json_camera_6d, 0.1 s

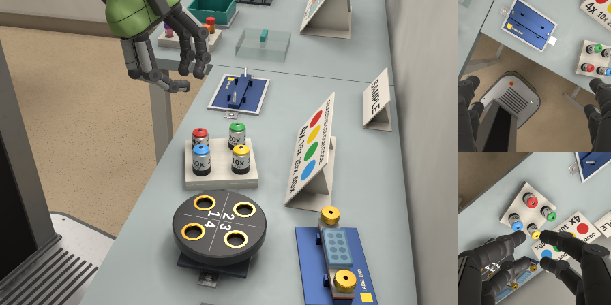R -64 -106 667, 41 70 58, 65 -67 35, 15, tips 18 -17 144, 18 14 143, -18 14 143, -18 -14 143. L -113 -285 817, 17 85 50, 25 45 -86, 126, tips 18 74 147, 18 -74 147, -18 -74 147, -18 74 147. Camera 481, 2 -80 -60
{"right": {"position": [-0.064, -0.106, 0.667], "rotation": [-0.636, -0.234, 0.736, 0.652, -0.673, 0.349], "gripper": 0.015, "thumb": [0.018, -0.017, 0.144], "index": [0.018, 0.014, 0.143], "middle": [-0.018, 0.014, 0.143], "ring": [-0.018, -0.014, 0.143]}, "left": {"position": [-0.113, -0.285, 0.817], "rotation": [0.952, -0.274, 0.135, 0.251, 0.452, -0.856], "gripper": 0.126, "thumb": [0.018, 0.074, 0.147], "index": [0.018, -0.074, 0.147], "middle": [-0.018, -0.074, 0.147], "ring": [-0.018, 0.074, 0.147]}}

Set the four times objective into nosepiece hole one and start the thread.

{"right": {"position": [-0.058, -0.104, 0.683], "rotation": [-0.889, 0.006, 0.457, 0.335, -0.673, 0.660], "gripper": 0.032, "thumb": [0.018, -0.024, 0.147], "index": [0.018, 0.024, 0.147], "middle": [-0.018, 0.024, 0.147], "ring": [-0.018, -0.024, 0.147]}, "left": {"position": [-0.113, -0.285, 0.817], "rotation": [0.952, -0.274, 0.135, 0.251, 0.451, -0.856], "gripper": 0.126, "thumb": [0.018, 0.074, 0.147], "index": [0.018, -0.074, 0.147], "middle": [-0.018, -0.074, 0.147], "ring": [-0.018, 0.074, 0.147]}}
